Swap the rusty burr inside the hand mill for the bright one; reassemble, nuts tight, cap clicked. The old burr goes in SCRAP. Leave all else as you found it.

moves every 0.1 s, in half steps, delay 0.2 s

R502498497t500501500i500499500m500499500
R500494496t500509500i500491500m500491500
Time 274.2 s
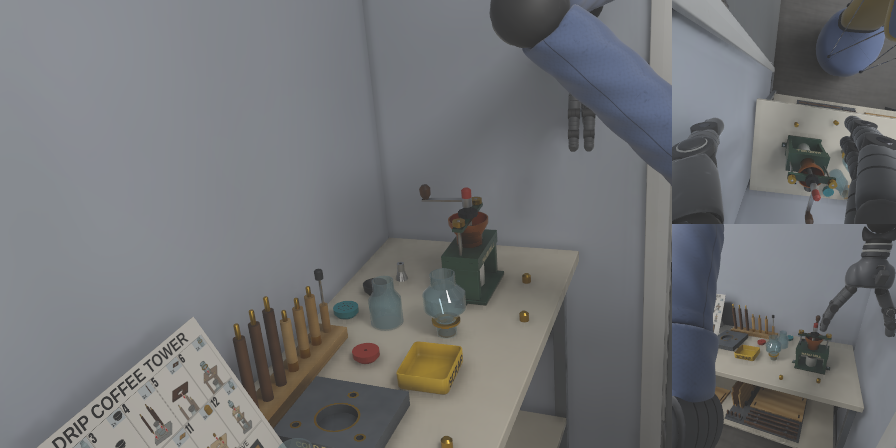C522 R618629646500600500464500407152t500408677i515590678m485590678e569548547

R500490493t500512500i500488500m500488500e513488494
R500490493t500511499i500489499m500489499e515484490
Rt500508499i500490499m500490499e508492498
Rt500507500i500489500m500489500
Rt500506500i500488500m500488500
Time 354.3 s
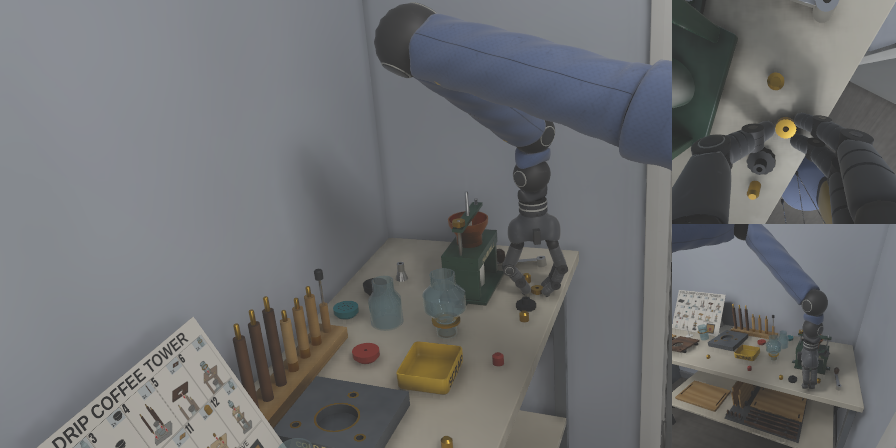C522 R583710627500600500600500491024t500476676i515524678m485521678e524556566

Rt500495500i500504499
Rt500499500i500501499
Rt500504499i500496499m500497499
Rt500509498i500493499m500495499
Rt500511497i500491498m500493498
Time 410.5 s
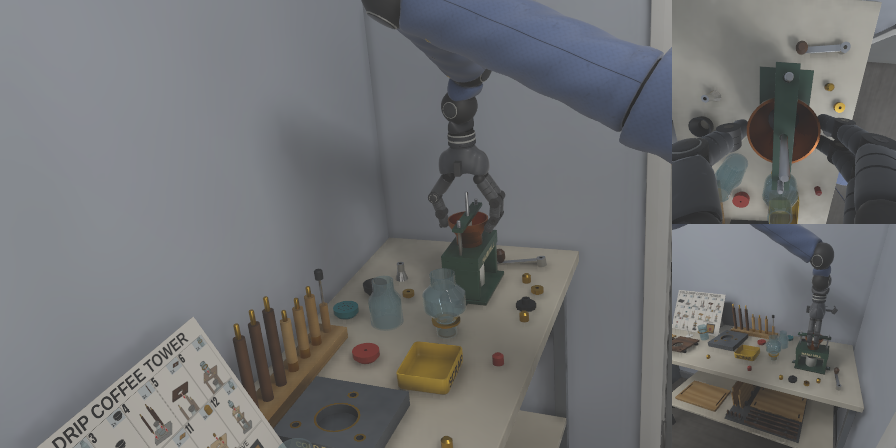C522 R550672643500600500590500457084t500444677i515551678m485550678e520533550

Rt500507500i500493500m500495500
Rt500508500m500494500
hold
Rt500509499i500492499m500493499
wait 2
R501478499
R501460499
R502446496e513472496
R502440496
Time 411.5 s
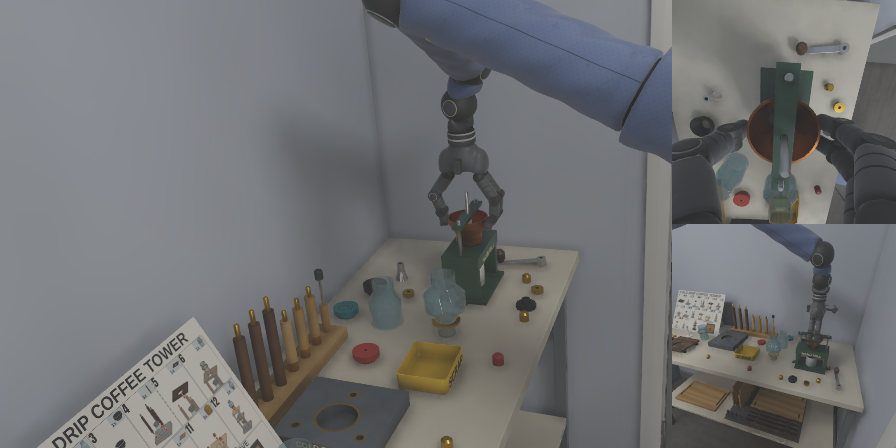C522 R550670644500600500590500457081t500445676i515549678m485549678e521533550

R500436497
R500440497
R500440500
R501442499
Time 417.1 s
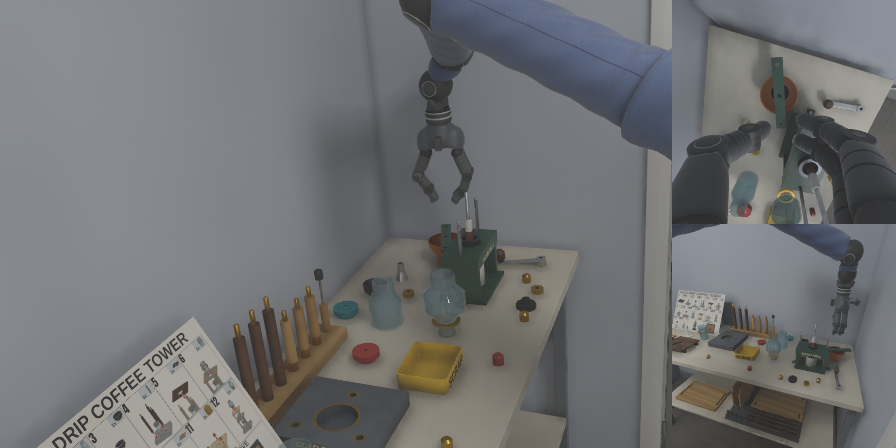C522 R542665674500600500597500475031t500472677i515525678m485525678e536538569

R509454468500508500500m500499500
R510456466499508499500t500501500i500501500m500501500
R509458465499508499500m500501501
R509460462500508500500
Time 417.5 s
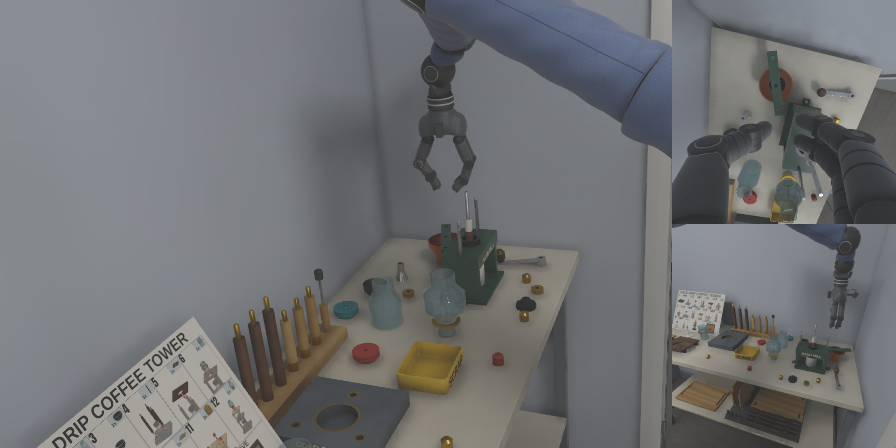C522 R544655668499600501595501469027t500474676i515523678m485524677e534530563

R509462459500506500500
R509464457499506499500
R511468455499506499500
R512474454499506501500
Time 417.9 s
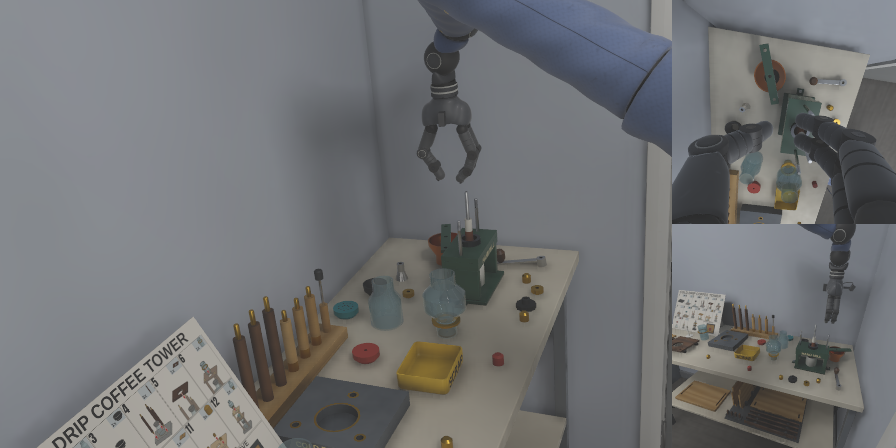C522 R545648661500600501593501464028t500474676i515524678m485525678e531523555

R512480451499506501500
R514492450499506499500e490490480
R512506451499504499500
R509526465499504499500
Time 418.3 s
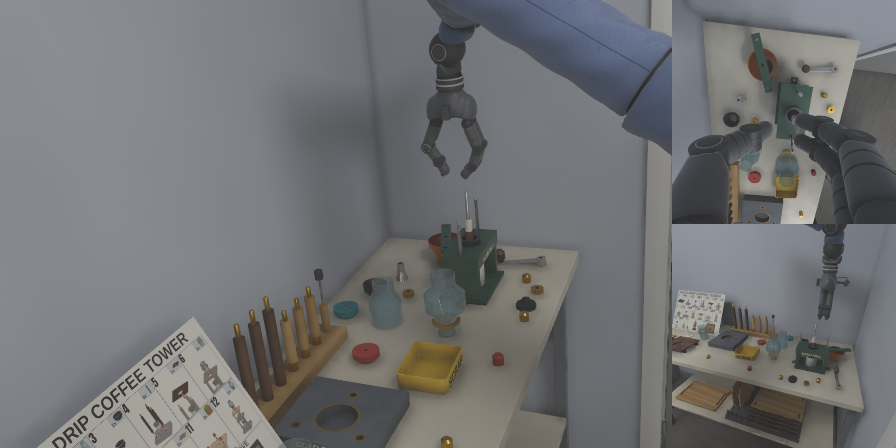C522 R547643651499600500592501460028t500474676i515524678m485525678e528518548

R507540480
R506552492500502500500
R504558496
R503558497
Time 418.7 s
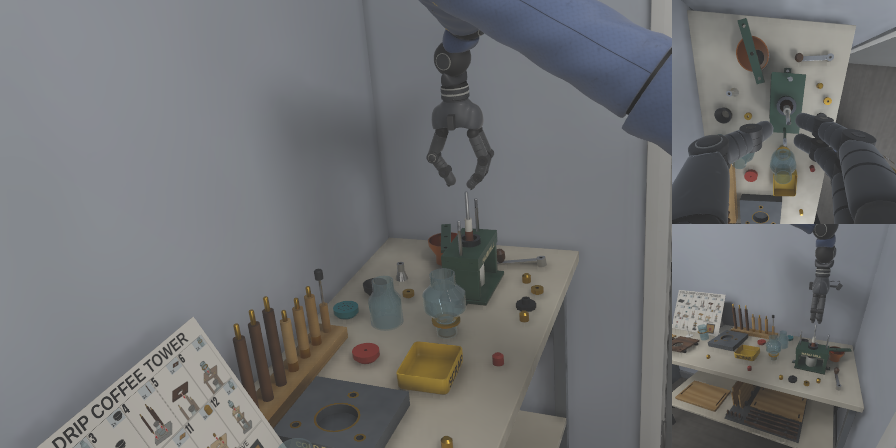C522 R549648644500600500590500457028t500474676i515524678m485525678e525519544

R502556496
R502556496
R503552497
R503542497e500532524
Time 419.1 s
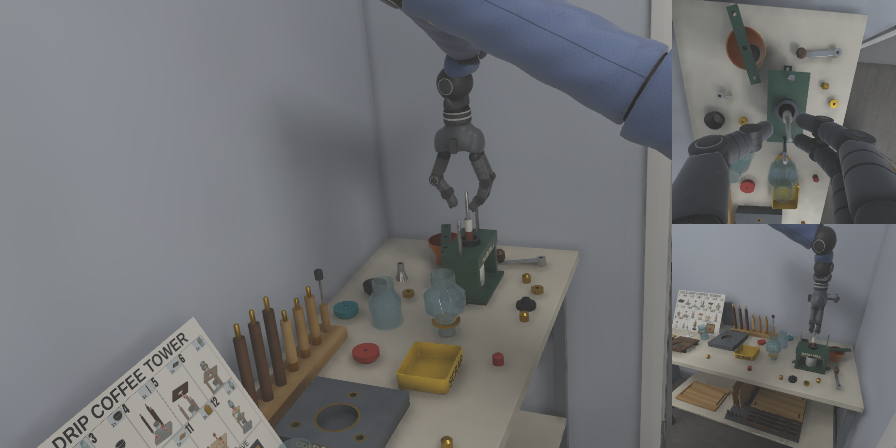C522 R549661644500600500590500457028t500474676i515524678m485525678e522527547

R503526497e503522519
R503510497e502516514
R503500497e502512511
hold
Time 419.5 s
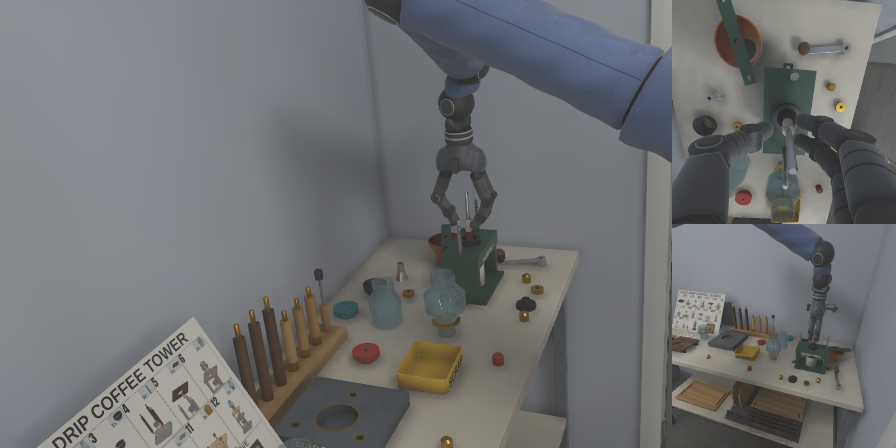C522 R549671644500600500590500457028t500474676i515524678m485525678e521532550

Rt500503500i500496500m500495500
Rt500504500
Rt500504500i500495500m500494500
Rt500504500i500495500m500494499
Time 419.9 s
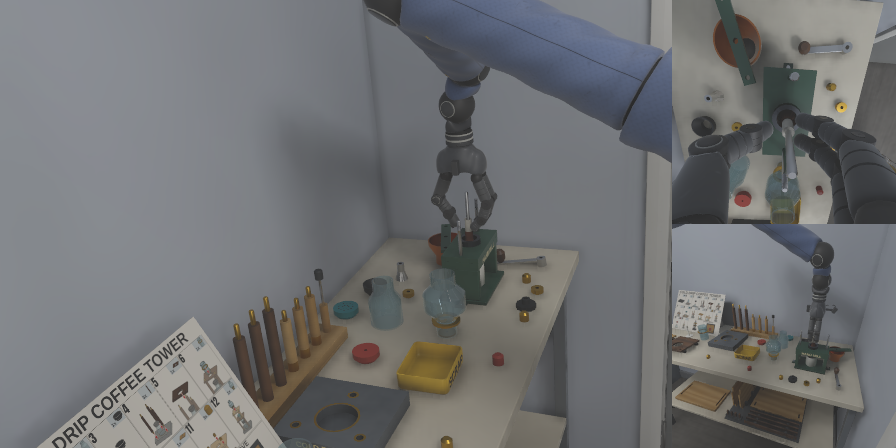C522 R549671644500600500590500457027t500475676i515524678m485524678e521532550

Rt500504500i500495500m500494499
Rt500504500i500495500m500495500
Rt500504500i500495500m500496500
Rt500504500i500495500m500496500
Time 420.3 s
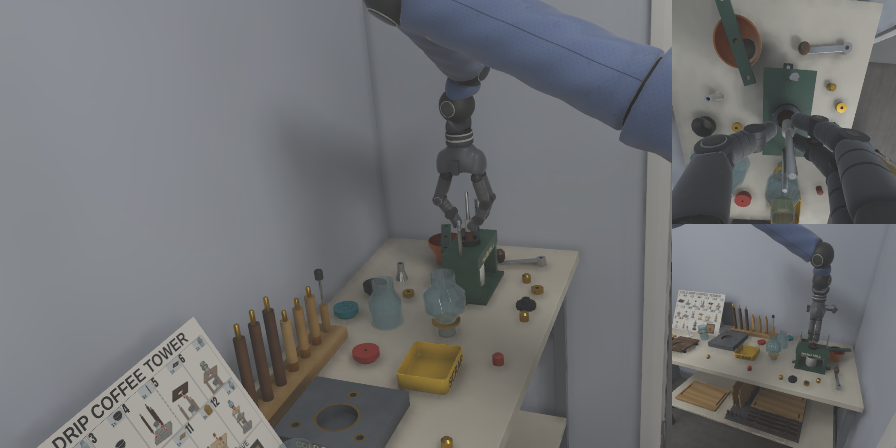C522 R549671644500600500590500457015t500480676i515518678m485517678e521532550

Rt500504500i500501500m500495500
Rt500504500i500501500
Rt500504500m500495500
Rt500501500i500498500m500499500
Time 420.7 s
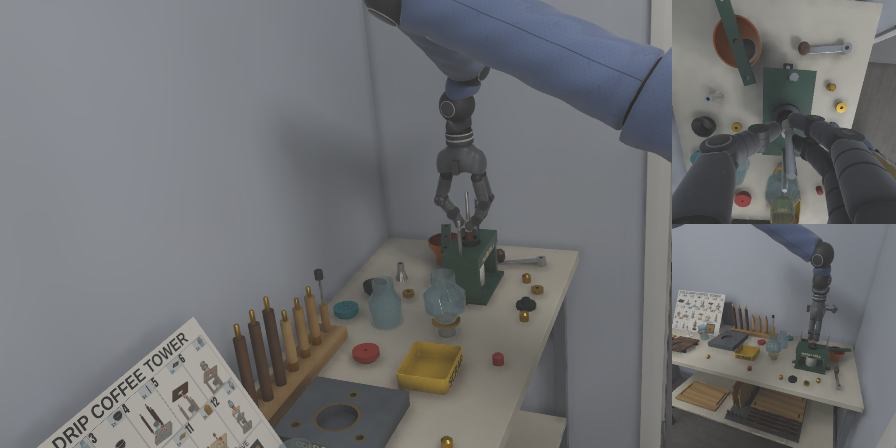C522 R549671644500600500590500457006t500485676i515514678m485512678e521532550

Rt500501499i500496499m500498499
hold
Rt500503499i500496499m500497499
hold
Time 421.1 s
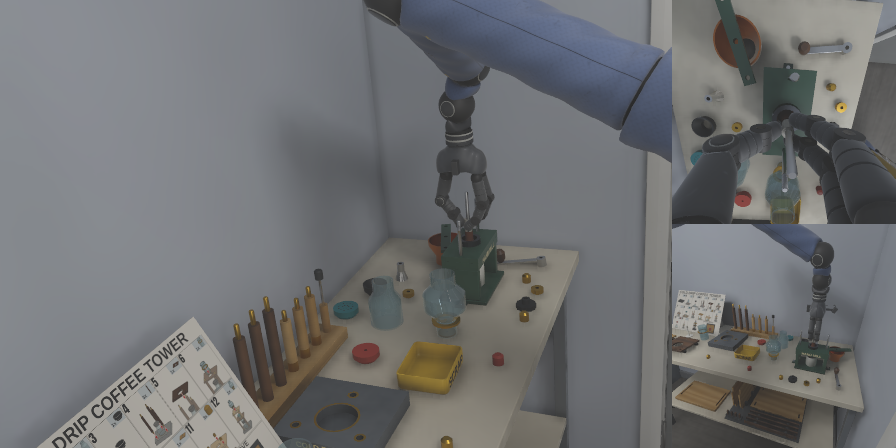C522 R549671644500600500590500457004t500486677i515515678m485510679e521532550

hold
R501478499
R501458499
R502436496
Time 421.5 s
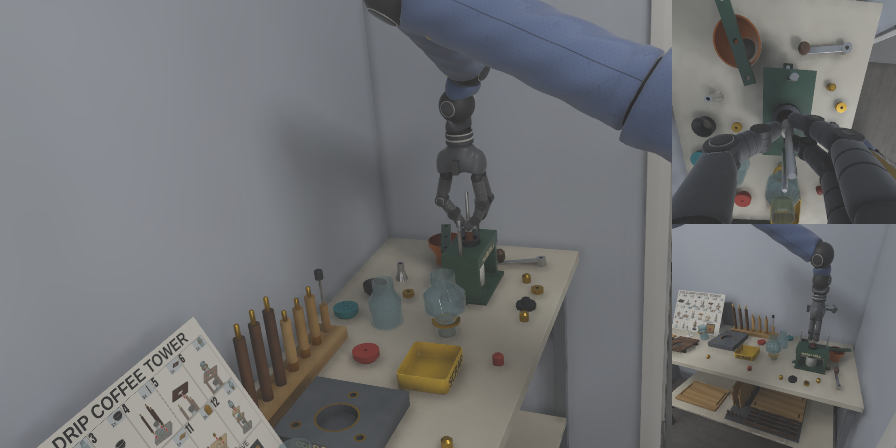C522 R549671644500600500590500457003t500486676i515514678m485510678e521532550

R499422496
R500416497
R500420497e520460492
R502430493e519464491
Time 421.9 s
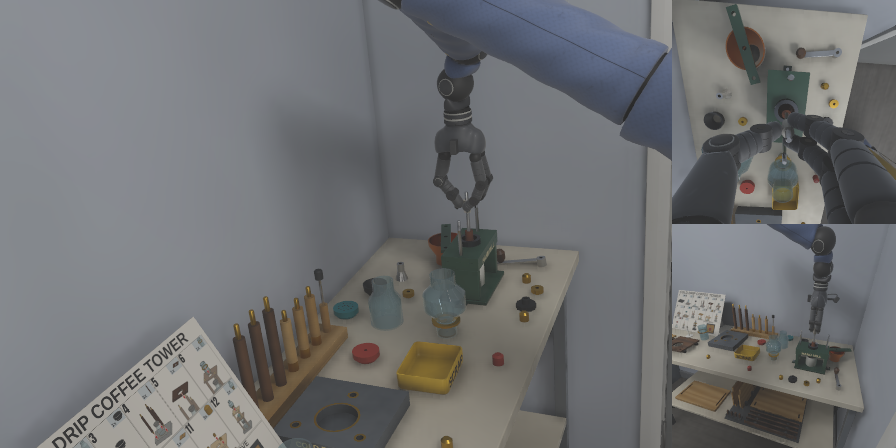C522 R549658644500600500590500457003t500487676i515514678m485510678e522526547

R504444483500502500500
R507474461500506500500
R513502437500510500500
R518530419499512499500
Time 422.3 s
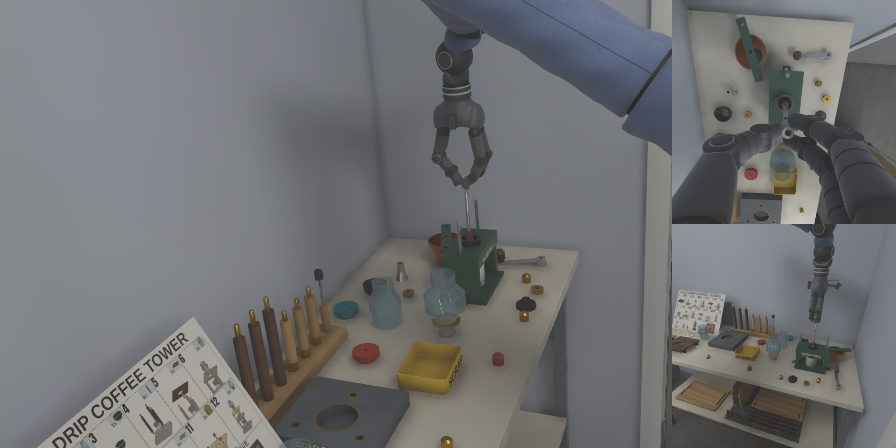C522 R549645641500600501590501456002t500487676i515514678m485509678e524517542

R520546409499516499500
R521554408500518500500e470516470
R520558409500520500500
R521562410500522500500
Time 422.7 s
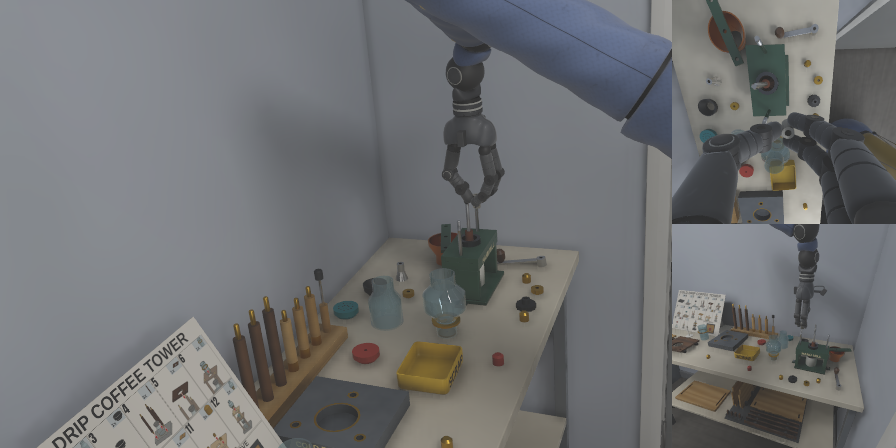C522 R553652624500600500585500447002t500487676i515514678m485509678e518517532

R519564415499522499500
R518566416499522499500
R516568417500522500500e478534493
R519572420500520500500e477538499
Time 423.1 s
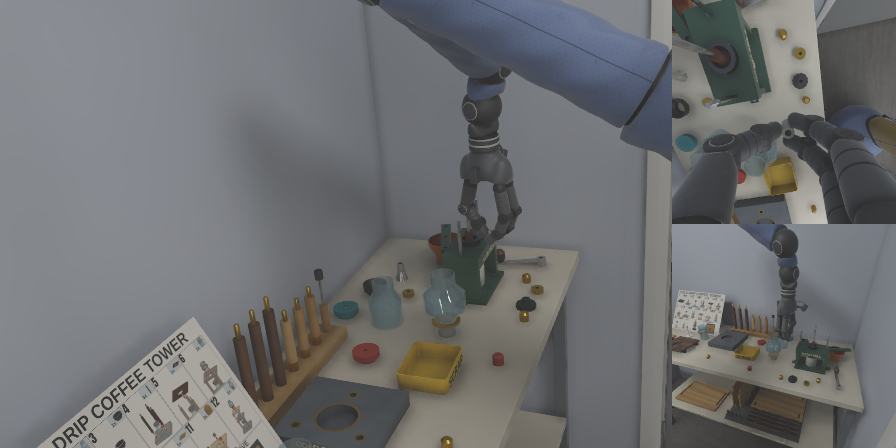C522 R557667606500600500575500434002t500487676i515514678m485509678e512521526

R519574423500518500500e477544502
R516578431500516500500
R513580440500514500500
R510574461500510500500
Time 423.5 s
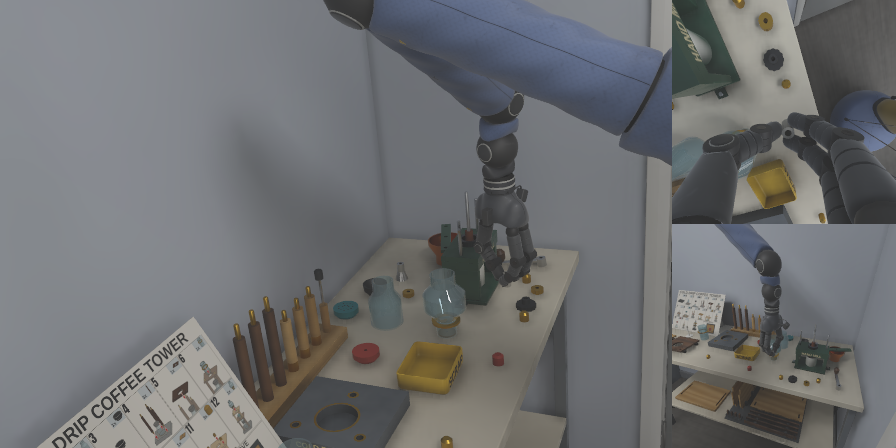C522 R560683589500600501565501424002t500487676i515514678m485509678e506528523

R505566482
R503558494
R503550497
R503536497
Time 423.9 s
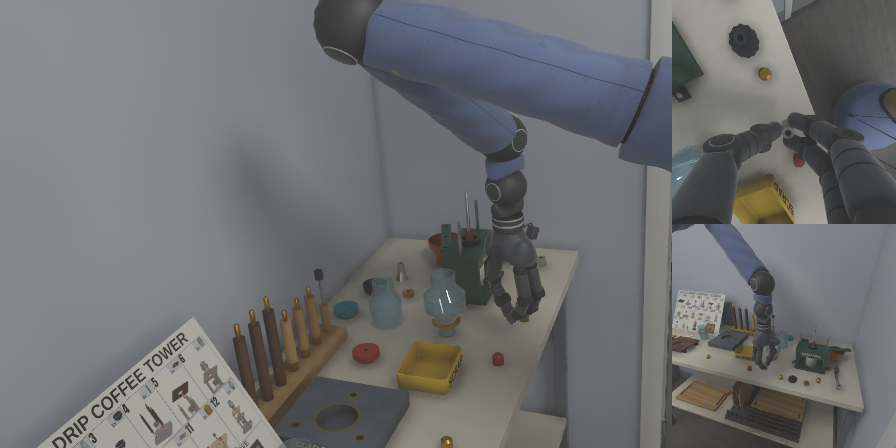C522 R561700583500600500560500420002t500487676i515514678m485509678e502541526

R501522499i500497499m500498499e502522517
R501508499t500499499i500499499m500501499
Rt500494500i500504500m500507500
R501496499t500491500i500507500m500512500
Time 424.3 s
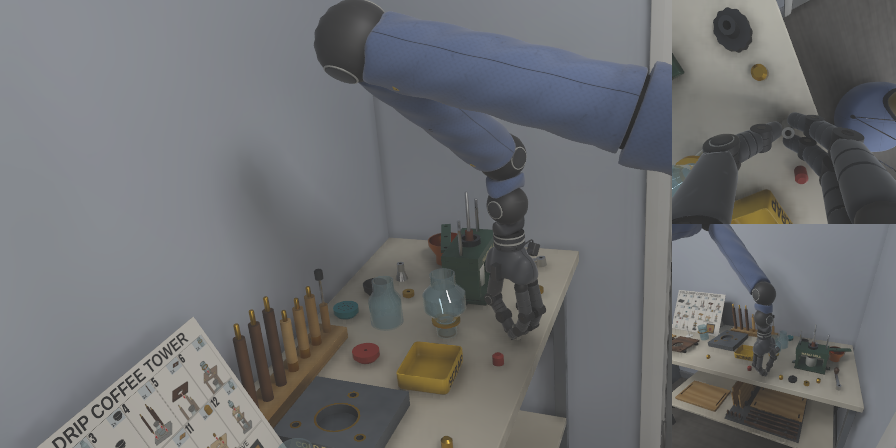C522 R561707583500600500560500420002t500487676i515514678m485509678e501548530

Ri500508500m500512501
Ri500505500m500507500
hold
hold
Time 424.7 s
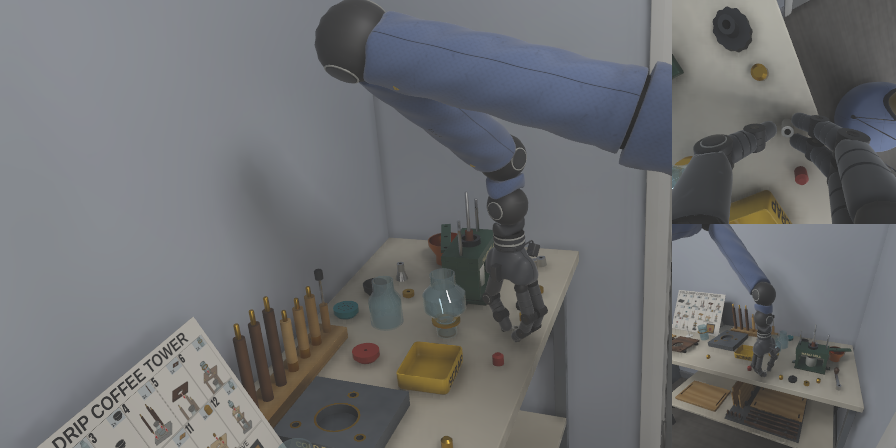C522 R561707583500600500560500420020t500478676i515520678m485520678e501548530

hold
R501500499
R501504499
R501506499
R503504497
hold
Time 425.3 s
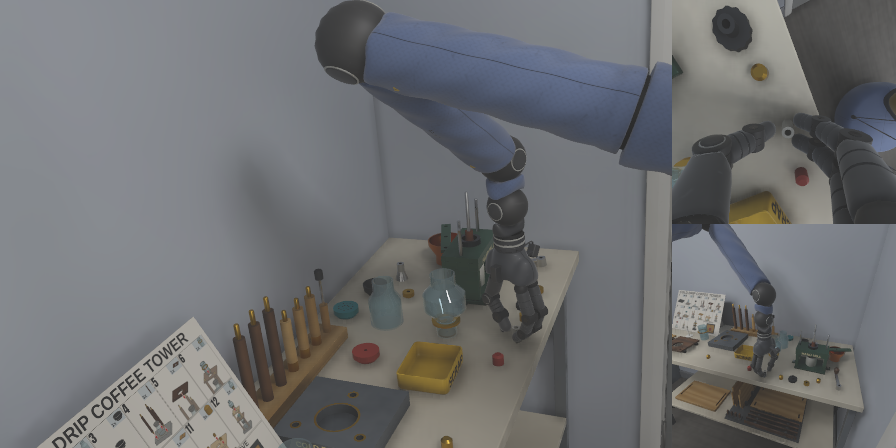C522 R561708583500600500560500420022t500477676i515521678m485522678e501549530

Rt500495500i500505500m500504500
Rt500494500i500506500m500506500
hold
Rt500497500
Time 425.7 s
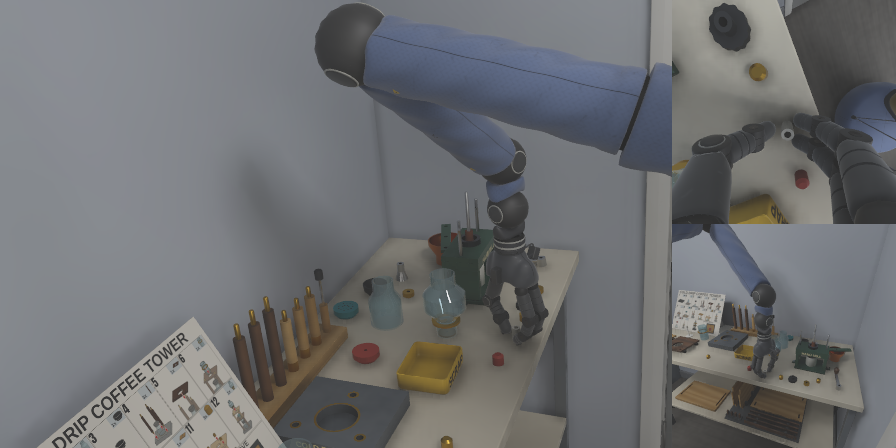C522 R562709583500600500560500420023t500477676i515522678m485522678e501550530

hold
hold
hold
R501480499
R501460499
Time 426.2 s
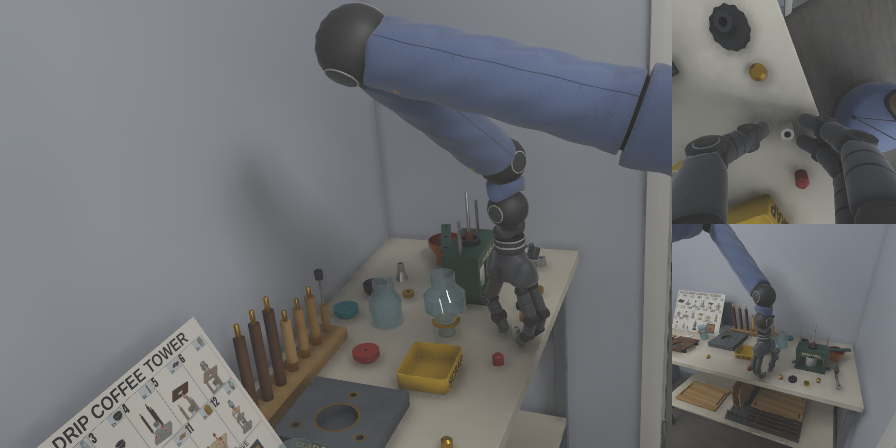C522 R562709583500600500560500420034t500471676i515527678m485527678e501550530

R500438497
R500426500t500504500i500495500m500496500
R496416517500496500500m500495500e516442485
R493414536499490499500t500504500i500495500e522440491
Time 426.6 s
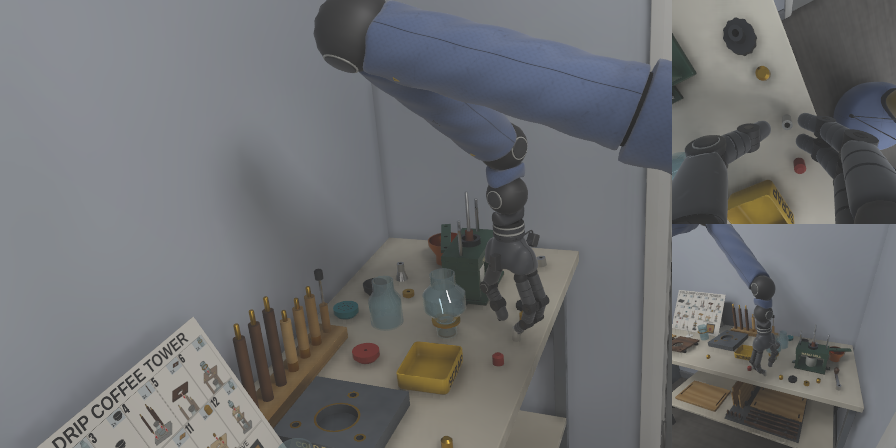C522 R561700583500600501560501420034t500471676i515527678m485527678e502544528

R490414555499486499500t500504500i500496500m500495500e523448498
R490416563500484500500t500502500i500498500m500499500
R488416570500482500500t500505499i500496499m500496499
R487420574500480500500t500501500i500498500m500499500
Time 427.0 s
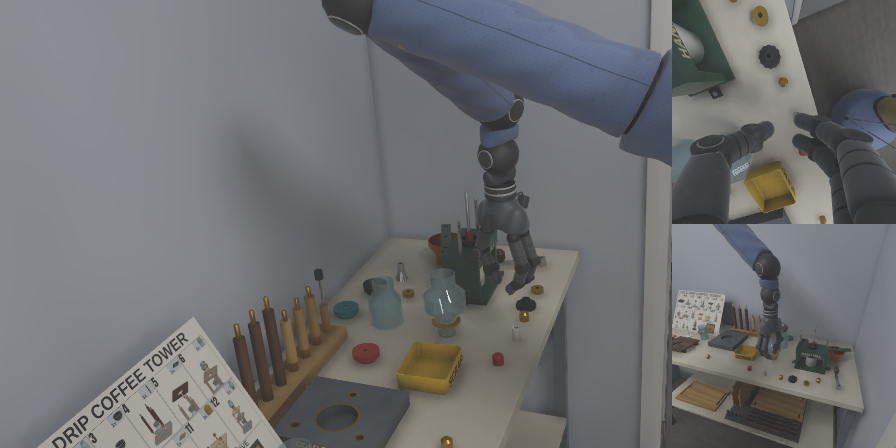C522 R560682592500600500566500425023t500476676i515521678m485522678e506530524

R487422577500480500500t500504499i500496499m500496499
R487426577500480500500t500500501i500499500m500499500
R486428580500478500500i500501500m500500501e533476533
R485430581501478501500m500501501
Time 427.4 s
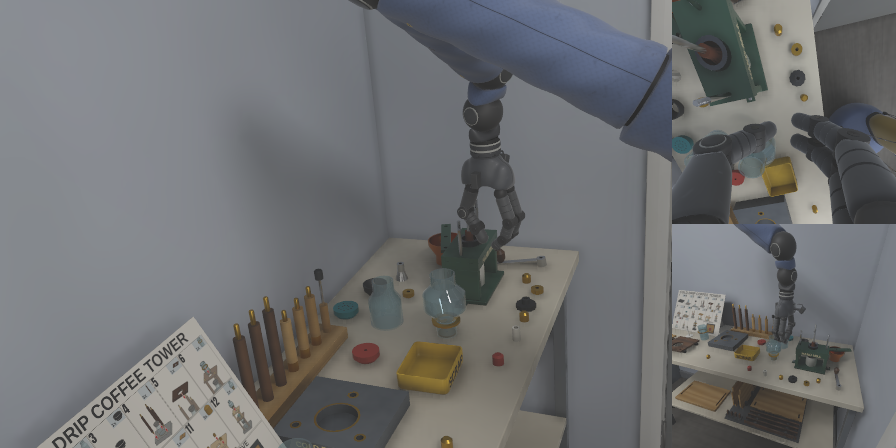C522 R556665608500600500576500436017t500479676i515518678m485519677e511522525

R485434584501480501500
R483440586500482500500
R485450587500484500500
R486464583501486501500
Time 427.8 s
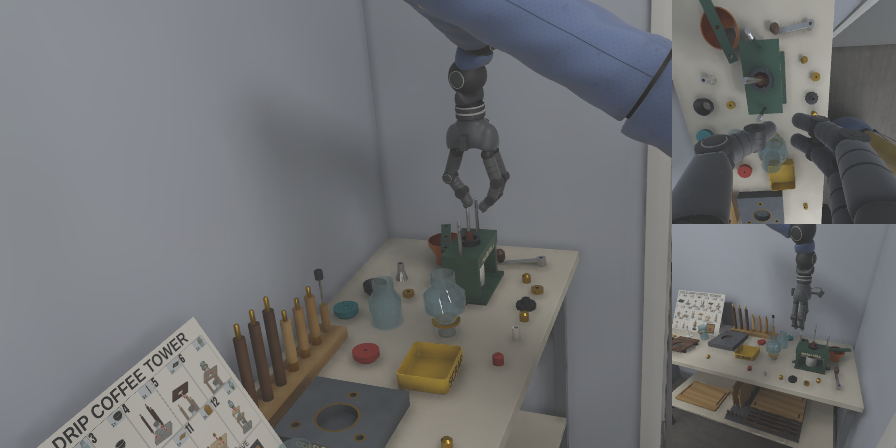C522 R553651626500600500586500448019t500479677i515520678m485520678e517517531

R490492563501490501500
R495520539501494501500e519524548
R499542517
R501554501
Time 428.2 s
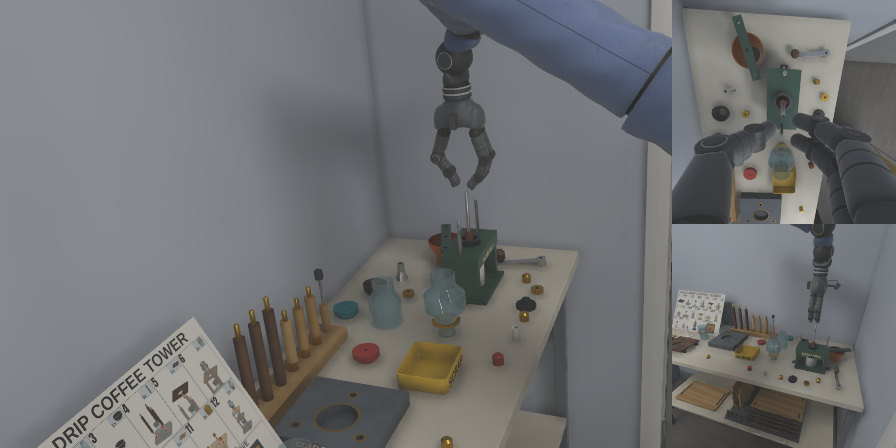C522 R550647642501600499590499456019t500479677i515520678m485520678e524517541

R502558496
R502558496
R503560497
R506560497
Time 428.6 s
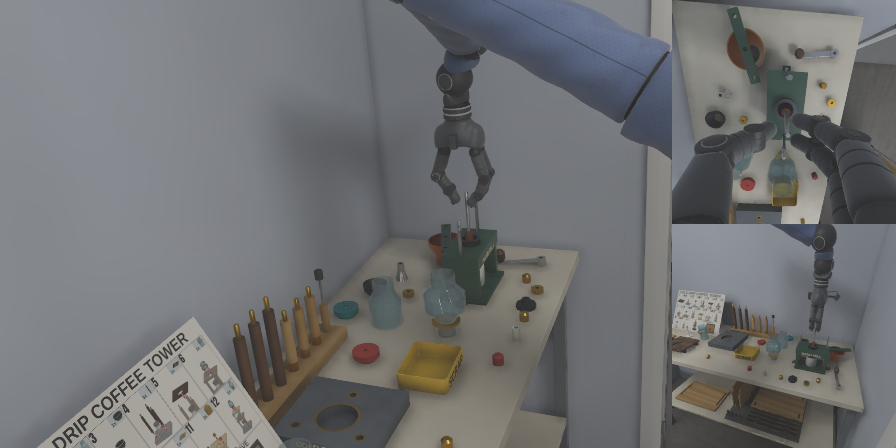C522 R549659644500600500590500457019t500479677i515520678m485520678e523524546

R503556497
R503552497
R503540497
R503526497
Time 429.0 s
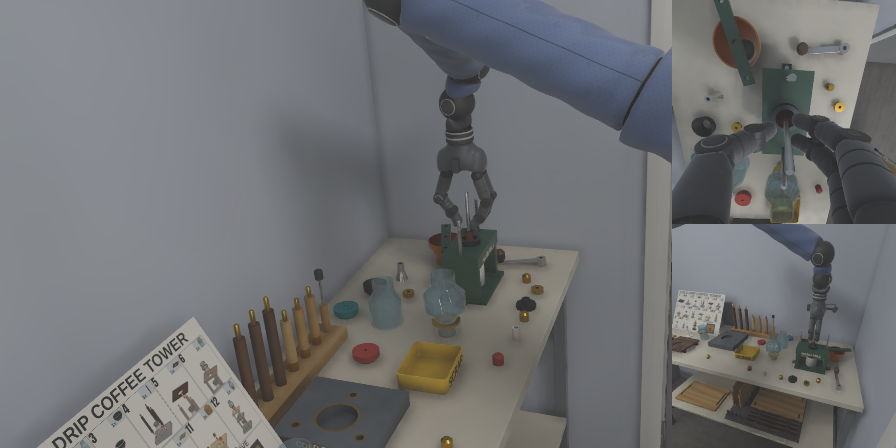C522 R549672644500600500590500457019t500479677i515520678m485520678e521532550

R500512497e506512516
hold
hold
Rt500505500i500496500m500495500
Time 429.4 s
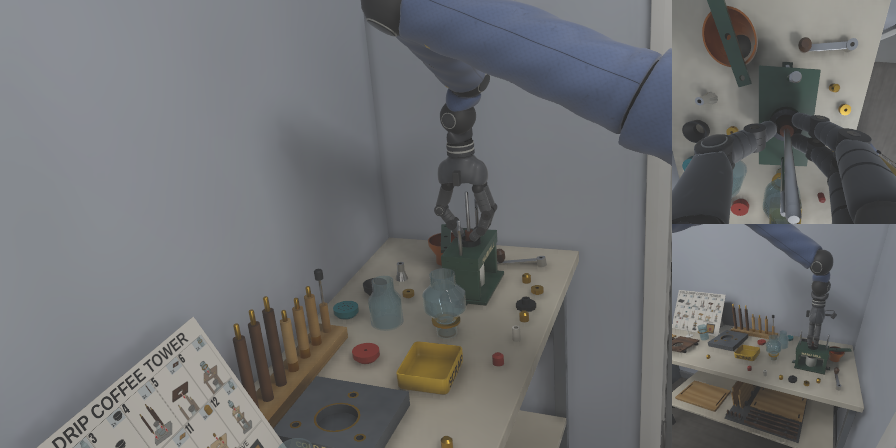C522 R549678644500600500590500457019t500479677i515520678m485520678e520536552

hold
Rt500506500i500495500m500494500
R503496497t500500499i500495500m500494500
Ri500499500m500494500
